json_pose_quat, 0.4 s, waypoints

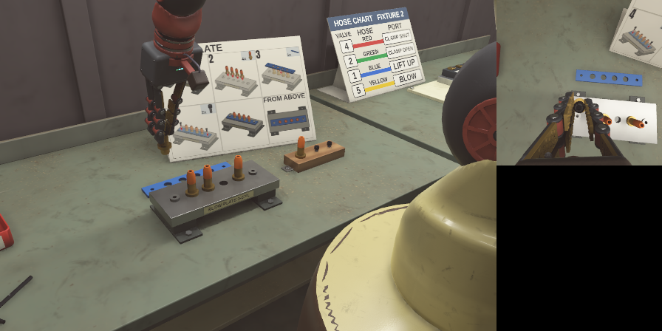R 602 -126 1060, 35 -9 -93, -22 -98 1, 17. Base. Camera 34 384 1392, 51 -71 -49, -81 -58 0
{"arm": {"position": [0.602, -0.126, 1.060], "rotation": [0.025, 0.977, -0.108, 0.181], "gripper": 0.017}, "base": [0.000, 0.000, 0.000]}

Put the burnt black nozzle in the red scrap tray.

{"arm": {"position": [0.665, -0.043, 1.056], "rotation": [0.005, 0.980, -0.045, 0.192], "gripper": 0.009}}
